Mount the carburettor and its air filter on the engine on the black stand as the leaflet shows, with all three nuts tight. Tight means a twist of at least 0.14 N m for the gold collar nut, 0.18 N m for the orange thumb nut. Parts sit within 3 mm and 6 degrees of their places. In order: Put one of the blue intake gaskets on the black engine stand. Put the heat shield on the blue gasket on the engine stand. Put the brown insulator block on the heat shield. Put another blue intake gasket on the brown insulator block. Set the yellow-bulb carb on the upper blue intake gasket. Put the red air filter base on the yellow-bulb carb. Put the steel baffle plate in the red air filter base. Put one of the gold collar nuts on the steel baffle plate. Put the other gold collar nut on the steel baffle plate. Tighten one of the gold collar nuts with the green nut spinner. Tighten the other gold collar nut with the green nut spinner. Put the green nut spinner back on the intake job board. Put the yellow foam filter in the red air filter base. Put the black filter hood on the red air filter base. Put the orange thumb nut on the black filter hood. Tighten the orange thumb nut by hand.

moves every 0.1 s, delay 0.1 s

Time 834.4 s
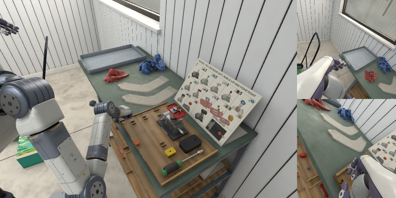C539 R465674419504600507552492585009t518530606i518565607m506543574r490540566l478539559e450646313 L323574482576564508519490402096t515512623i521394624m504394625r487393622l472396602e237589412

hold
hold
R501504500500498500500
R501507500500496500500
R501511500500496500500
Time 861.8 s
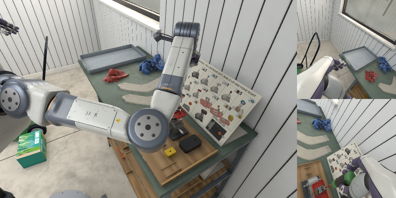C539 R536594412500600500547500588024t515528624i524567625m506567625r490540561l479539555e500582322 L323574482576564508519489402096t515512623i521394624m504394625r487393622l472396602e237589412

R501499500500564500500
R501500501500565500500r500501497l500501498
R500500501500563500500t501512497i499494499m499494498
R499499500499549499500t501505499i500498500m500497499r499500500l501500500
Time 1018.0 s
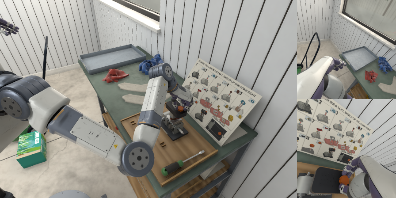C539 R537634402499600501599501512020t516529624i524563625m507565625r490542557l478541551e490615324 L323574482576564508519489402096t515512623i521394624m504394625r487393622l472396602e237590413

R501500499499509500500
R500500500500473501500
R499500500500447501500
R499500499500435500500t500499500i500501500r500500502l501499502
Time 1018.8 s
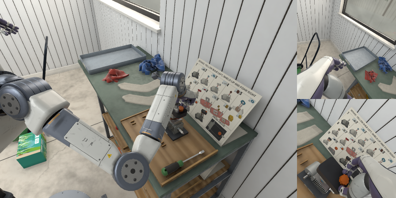C539 R536634402499600499563502578030t515524624i524569625m507569625r490541561l478539555e487616316 L323574482576564508519490402096t515512623i521394624m504394625r487393622l472396602e237590412

R501499501502438500500r500500502
R500499500501437500500r500500502
R500499501501437500500t500505500i500497500m500495500r500500503l501500503
R500499501501447501500
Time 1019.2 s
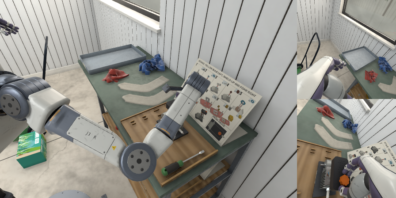C539 R536634402500600499484501599030t515524624i524569625m507570625r490541564l478539557e492609319 L323574482576564508519490402096t515512623i521394624m504394625r487393622l472396602e237590412

R500499501501459501500i500497500m500495500
R500499500501466501500t500499500i500497501m500495500
R500499499501469500500i500497501m499500500
R500499499500475500500i500496500
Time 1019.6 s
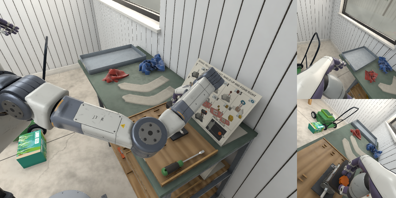C539 R536634402500600500434500575024t516526625i524565626m507564626r490541566l479539560e499597329 L323574482576564508519490402096t515512623i521394624m504394625r487393622l472396602e237590413

R500500500500482500500t500507499i500499499m500497499l500500499
R500500500500491500500t500514497i499496498m500493498r500500497l500500497
R500500500500496500500t501516496i499495498m500492497
Rt500516495i499494498m500492497r500500497l501500497
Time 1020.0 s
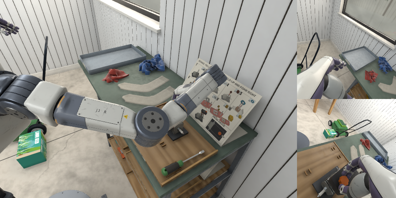C539 R536634402500600501419500559020t516528624i524563625m506563625r490541564l479539558e501594336 L323574482576564508519490402096t515512623i521394624m504394625r487393622l472396602e237590413

Rt500515496r500500497l501501498
Rl501501498
R499500501500506500500m499491497r500500497l500500498e499502494
R499500501500517500500t500516496l500500498e495510484
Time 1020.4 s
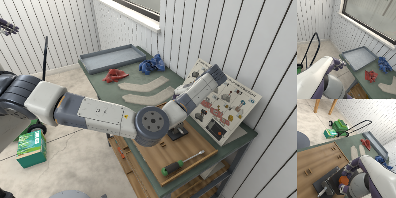C539 R536634402500600500419500559019t516528624i524562624m507563625r490541561l479540555e501594336 L323574482576564508519490402096t515512623i521394624m504394625r487393622l472396602e237590413

R500500500500527500500t500517495r500501497l500500498
R500501500500532500500l500501498
R500501501500539500500
R500501501500551500500r499501498l500501499
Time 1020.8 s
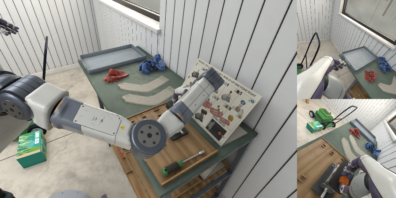C539 R536634402500600500445500583019t516528624i524562624m506563625r490541558l479541552e498598329 L323574482576564508519490402096t515512623i521394624m504394625r487393622l472396602e237589412

R501500500500560500500
R501500500500562500500
R501500500500561500500e481524482
R501500500500560500500e485523494
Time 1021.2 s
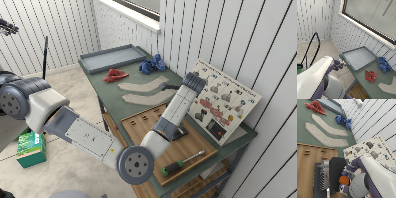C539 R536634402500600499519501598019t516529624i524562624m506563626r490542556l478541552e490610317 L323574482576564508519489402096t515512623i521394624m504394625r487393622l472396602e237589412

R501500499500561500500
R501501499500562500500t500516495m500490495r500501499l500501499
R501500499500565500500t500512497i499495499m500492497
R501500499500565500500t500504499i500498500m500497499l500499500
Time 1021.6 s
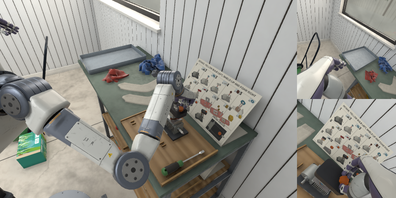C539 R536634402499600500585501552019t516529624i524563625m506564625r490543556l478542551e487617317 L323574482576564508519489402096t515512623i521394624m504394625r487393622l472396602e237590413

R501500499500563499500t500499500i500501500m500501500r500499501l500499501
R501500498499547499500t500497500i500503500m500503500
Rt500496500i500505500m499504500
R500500499500486501500
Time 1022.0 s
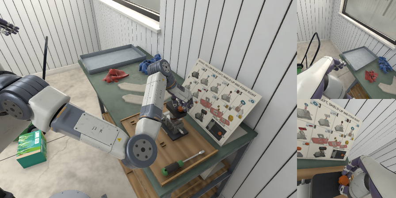C539 R537634402500600501599500485023t515527624i524565625m506566626r490542557l478541552e492614329 L323574482576564508519489402096t515512623i521394624m504394625r487393622l472396602e237590413

R500500500500456501500i500501500m500503500
R500500500500438500500i500501500r500500503l501498503
R500499500500435499500r500499504l501499503
R500500500501435500500i500501500l501498503
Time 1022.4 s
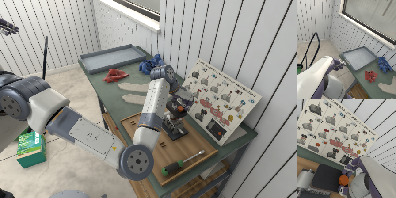C539 R537634402499600499593501537030t516524624i524568625m506570626r490541559l478540553e489615321 L323574482576564508519490402096t515512623i521394624m504394625r487393622l472396602e237590413

R500499501501437500500i500501500r500499506l501499504
R501499501502439500500t499500500
R500499501502439500500r500500504l500501503
R500499500502438500500l500500502
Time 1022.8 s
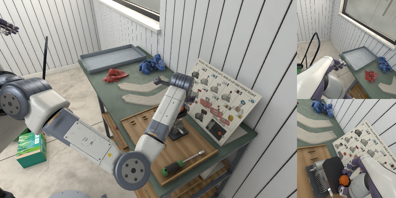C539 R537634402499600499544502590031t515524624i524569625m506570626r490540564l479539558e488614315 L323574482576564508519489402096t515512623i521394624m504394625r487393622l472396602e237590413

R500499500501436500500t500501500m500498500
R500498501501443500500t500505500i500496500m500494500
R500498501501454500500
R500499500501463501500t500505500i500496500m500494499
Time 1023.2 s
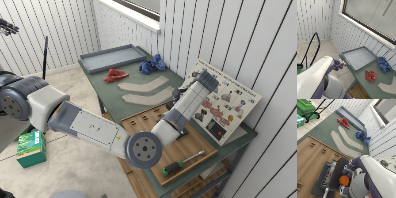C539 R536634402500600499457501590026t515526624i524567625m506566626r490540566l478539559e495603323 L323574482576564508519490402096t515512623i521394624m504394625r487393622l472396602e237590413

R500499500501467500500t500499500i500496501m500496500
R501499500500472500500i500496501m500499500
R500499500500479500500t499507498i499499499m500497498
R500500500500487500500t500515496i499497498m500494497r500500497l501501498
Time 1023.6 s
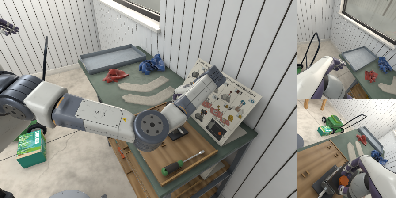C539 R536634402500600500424500565023t516526625i524563626m506564626r490540566l478539559e500594332 L323574482576564508519490402096t515512623i521394624m504394625r487393622l472396602e237590413

Rt500517496i499495498m500493497
Rt500513497i499496499m500495498r500500497l501501497
Rt499511497r500500497
Rt499513496i499495498m500493497l500500498
R499500500500502500500t499514496r500500497l500500498
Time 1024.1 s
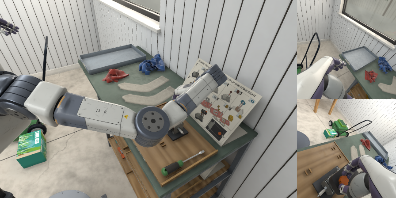C539 R537634402500600501419500559020t516528624i523563625m506563625r490540562l479540556e501594336 L323574482576564508519490402096t515512623i521394624m504394625r487393622l472396602e237590413

R499500500500512500500t500522493i499492497m500490496l500500498e497509490
R499500500500524500500t501526491i499490497m500488495r500501497l500501498
R500500501500531500500t500519494i499494498m500491497l500501498
R500500501500536500500t502522493i499493498m499489496r500501498l500501498
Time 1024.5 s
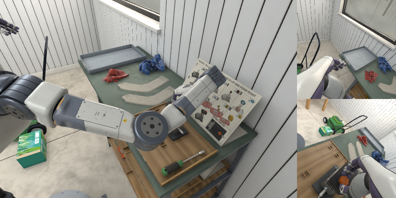C539 R536634402500600500425500566019t515528624i523562624m506563625r490540560l479540554e500596332 L323574482576564508519489402096t515512623i521394624m504394625r487393622l472396602e237590413

R500500501500546500500t503519494i499495498m499490496r500501498l500501498
R501500501500553500500t503521493
R501500500501542500500t504524492i499493498m500488495r500501499
R501499500501525500500t503521493i499494498m499489495r499501499
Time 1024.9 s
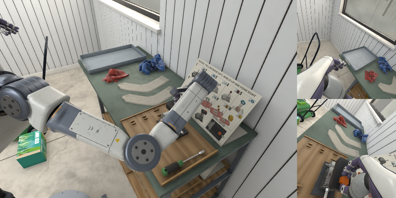C539 R536634402500600500470500595019t514529624i524562624m506563625r490542557l478541551e493606321 L323574482576564508519490402096t515512623i521394624m504394625r487393622l472396602e237590413

R501500501500510500500t504519494
R501500501t505521493i498493498m499487494
Rt505524491i498492497m500486494
R501500500500500500500t505527490i498491497m500485494
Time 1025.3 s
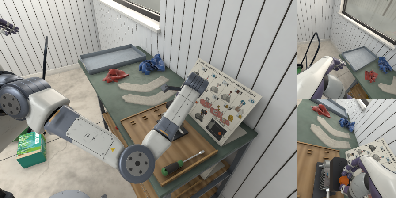C539 R536634402500600500501500600019t514529624i524562624m506564625r490543556l478542551e491610318 L323574482576564508519489402096t515512623i521394624m504394625r487393622l472396602e237590413

hold
R501500500500513500500
R501500500500534500500
R500500500500537500500
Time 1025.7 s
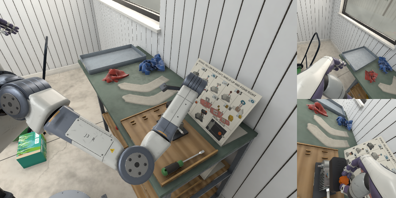C539 R536634402500600500506500600019t514529624i523562624m507564625r489543556l478542551e490610317 L323574482576564508519490402096t515512623i521394624m504394625r487393622l472396602e237590413

R500499500500522500500
R501500500500507500500
Rt508526490m498483492
hold
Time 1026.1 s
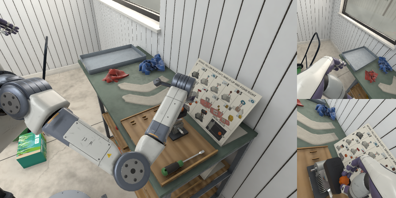C539 R536634402500600500539500592018t513530624i523562624m507564626r489543556l478542551e488613314 L323574482576564508519489402096t515512623i521394624m504394625r487393622l472396602e237590413

R501500499500505500500
R501500499500523500500
R501500499500538500500
R500499500500531500500t507526490m501485493
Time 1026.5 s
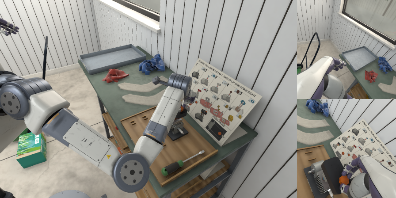C539 R536634402500600500549500587018t514530624i524562624m505563625r489543556l478542551e487614314 L323574482576564508519489402096t515512623i521394624m504394625r487393622l472396602e237590413

hold
hold
R500499500500501500500
Rt510526490
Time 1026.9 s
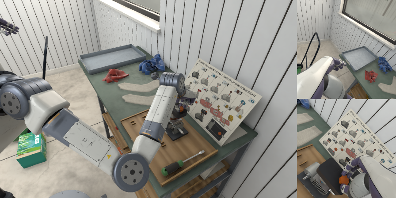C539 R536634402500600500570500571018t513530624i524562624m506564625r489543556l478542551e487615314 L323574482576564508519489402096t515512623i521394624m504394625r487393622l472396602e237590413

hold
hold
R500500499500514501500
R500500499500534501500
R500499499500537500500
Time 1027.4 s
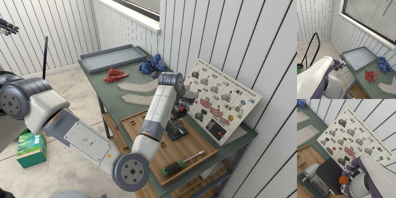C539 R536634402500600501574500567018t513530624i524562624m506564625r489543556l478542551e487615315 L323574482576564508519490402096t515512623i521394624m504394625r487393622l472396602e237590413

R500499499500522499500t511526490m499483493
R501499499500508500500
hold
Rt513526490m499483492
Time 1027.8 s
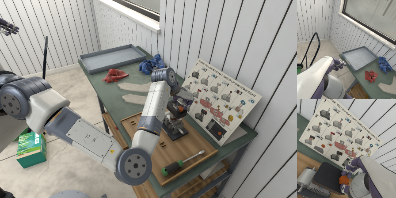C539 R536634402500600501592499540018t512531624i524562624m507564625r489543556l478542551e488615318 L323574482576564508519489402096t515512623i521394624m504394625r487393622l472396602e237590413

R501500499499505500500
R500500499499524500500
R500500499500539500500
R500500499500532500500
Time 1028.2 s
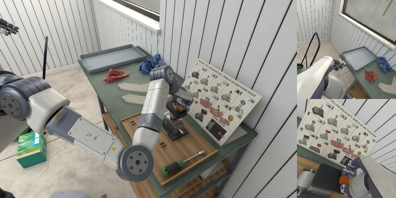C539 R536634402500600500598500522018t514530624i524563625m507564625r489543556l478542551e489614320 L323574482576564508519490402096t515512623i521394624m504394625r487393622l472396602e237590413

hold
hold
R500499498500503501500t513527489
R500500498500510501500
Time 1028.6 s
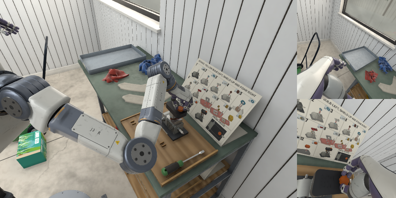C539 R536634402501600500600499503018t514530624i524562624m507565625r489543556l478542551e492612324 L323574482576564508519489402096t515512623i521394624m504394625r487393622l472396602e237590413

R500500498500516500500
R500500498500514500500
hold
hold
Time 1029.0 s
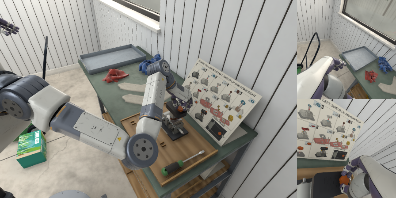C539 R536634403501600501599500488018t514530624i525562624m507565625r489543556l478542551e493612328 L323574482576564508519489402096t515512623i521394624m504394625r487393622l472396602e237590413

hold
Rt513527489i497488496
Rt506514496i499493498m499493497
R500500501500499500500t498500500i501500500m500501500
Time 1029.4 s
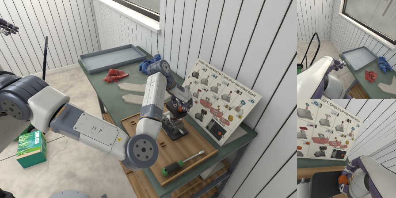C539 R536634402500600500599500487018t517530624i524564625m507562625r489543556l478542551e493612328 L323574482576564508519490402096t515512623i521394624m504394625r487393622l472396602e237590413

R500500501500497500500t499498500i500502500m500503500
R500500501500496500500t500496500i500504500m500505500
R500500500500497500500t501496500i500504500m500504500
R500500500500497500500i500502500
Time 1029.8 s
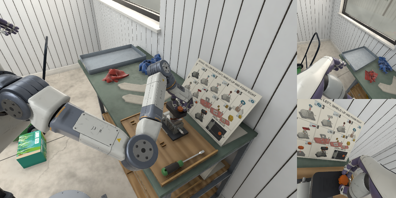C539 R537634402500600501600500491026t515526624i524567625m506567625r489543556l478542551e492612327 L323574482576564508519490402096t515512623i521394624m504394625r487393622l472396602e237590413

R500500500500486501500t500498500m500502500r500498503l500500502
R500501501500466501500i499500500r500498506l500499504
R500501500500450500500i499501500r501498506l501498506
R499500499500443499500r500500502l501499503
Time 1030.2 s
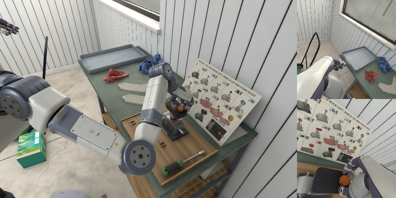C539 R536634402499600500599501511030t516524624i524569625m506569625r490541559l478541553e491613323 L323574482576564508519489402096t515512623i521394624m504394625r487393622l472396602e237590412

R500499499500442499500r500500502l500500502
R500499500501441500500r500500502l500500502
R500500501501441500500r500499503
R500500501501442500500r500500502
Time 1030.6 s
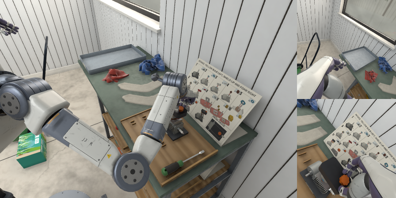C539 R536634402499600499555501583031t515524624i523570625m506569625r490540563l478540558e487614315 L323574482576564508519490402096t515512623i521394624m504394625r487393622l472396602e237590413

R500500500501441500500t500511500i500489500m500489500r500500502l501499502
R500499500501442500500
R500499500501450500500t500508500i500492500m500493500
R500500500500467500500t499509497i499501499m500497497r500500499l500500499
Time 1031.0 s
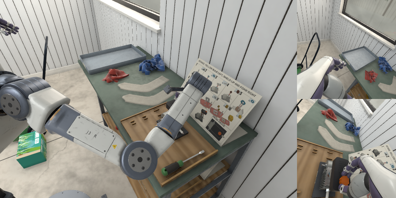C539 R536634402500600500489500599021t516528625i524563626m506565626r490540566l479539560e492608319 L323574482576564508519490402096t515512623i521394624m504394625r487393622l472396602e237590413

R500500500500484500500t498520492i499497497m499494495r500500497l500500497
R500500500500494500500t498527489i499493496m499490494l501500497
R500499501500508500500t497524490i499492497r500500497l501501497
R500499502500525500500t497525490i499489497m500486495r500500497
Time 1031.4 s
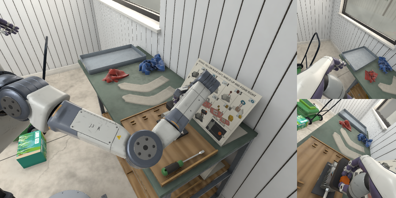C539 R536634402500600500460500591017t519532624i523562624m505564624r490540563l479539557e496602323 L323574482576564508519490402096t515512623i521394624m504394625r487393622l472396602e237590413

R500499502500539500500l500500498
R501499502500545500500i499491497r500500497l500500498
R502499502501540499500i498494498m500485494l500500498
R503499501501529499500t505527490m499483493r500501497l500501498e492507488
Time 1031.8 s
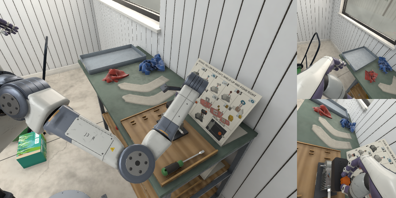C539 R535634402499600499507501600017t511530624i524558624m507566626r490540560l479540554e491609317 L323574482576564508519490402096t515512623i521394624m504394625r487393622l472396602e237590413

R504499501501517499500t509527490l500501498
hold
Rt512527490m499482492r500501499l500501498
hold
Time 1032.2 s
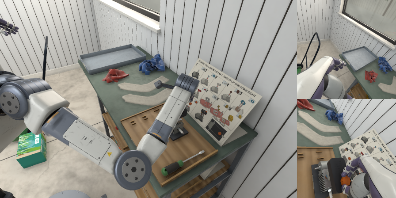C539 R535634402500600500526500597017t508530623i524559624m506567626r490541557l478541552e489611314 L323574482576564508519489402096t515512623i521394624m504394625r487393622l472396602e237590413

hold
R504499500500498500500t505514496i499498499m500490496
R504499500500494499500t493498500i500501500m500500501l500500501
R504499500500494499500t493496500i500503500m500502500
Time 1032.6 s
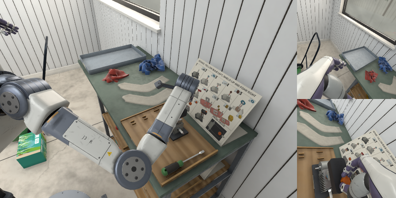C539 R535634402499600500525500597015t516532624i523558624m506566626r490541557l478542551e489611314 L323574482576564508519489402096t515512623i521394624m504394625r487393622l472396602e237590413

R504499500500496499500t494495500i500505501m500504500
R504499500500497500500t496489499i500512501m500510499r500499502l501499502
R503497500500497500500t501484499i501520501m500512499r500498503l501498503
R501488500t504488500i500517500m500508499r500499505l500499502
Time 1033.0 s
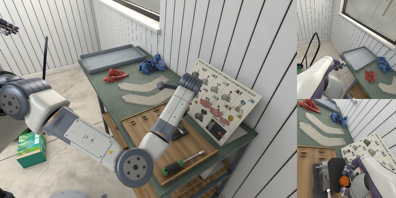C539 R536634402500600500517500599035t510522624i524568625m507574626r490541558l478541553e490610315 L323574482576564508519490402096t515512623i521394624m504394625r487393622l472396602e237590413

R498477500501501499500t504495501i500508500m500503500l500499505
R491469499503510498500t503500501
R484468498506519496500i500499500r500500502l501499504
R478471497509527494500t501501500r500500502l500500502
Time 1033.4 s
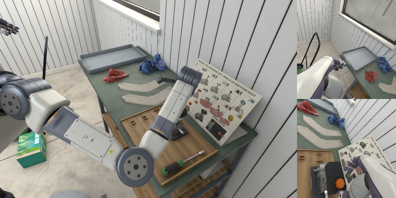C539 R535625402502600503523497597052t514513624i524580625m507580625r490540562l478539558e490609315 L323574482576564508519489402096t515512623i521394624m504394625r487393622l472396602e237590413

R476475497510530493500r500500502l500500501
R475477497510531493500i500499501r500500502
R475478498510531493500
R476479499510529493500
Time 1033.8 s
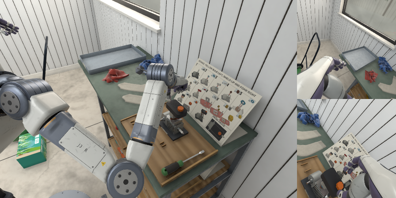C539 R526615401515598513558481579051t515514624i524580625m507580625r490540565l478539559e484617311 L323574482576564508519490402096t515512623i521394624m504394625r487393622l472396602e237590413

R477480499510528494500
R481483499508523495500
R487488500506516497500
R493494500503509498500
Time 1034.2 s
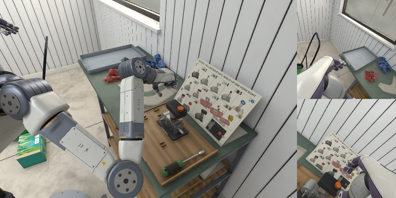C539 R518608401527595517578468554050t515514624i524579626m507580625r490540565l478539559e483619312 L323574482576564508519489402096t515512623i521394624m504394625r487393622l472396602e237590413

R498498500
hold
hold
hold
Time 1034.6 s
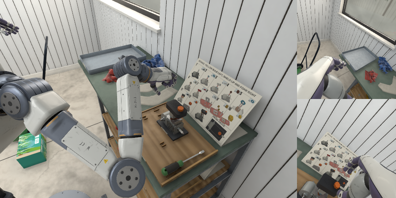C539 R517606401530594518581465547050t515514624i524579626m507580625r490540565l478539559e484618313 L323574482576564508519490402096t515512623i521394624m504394625r487393622l472396602e237590413

hold
hold
hold
hold
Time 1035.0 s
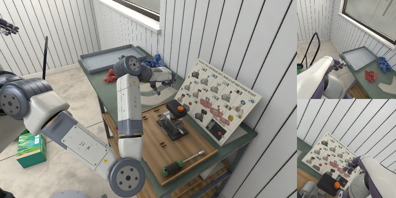C539 R517606401530594518581465547050t515514624i524579626m507580625r490540565l478539559e484618313 L323574482576564508519490402096t515512623i521394624m504394625r487393622l472396602e237590413

hold
hold
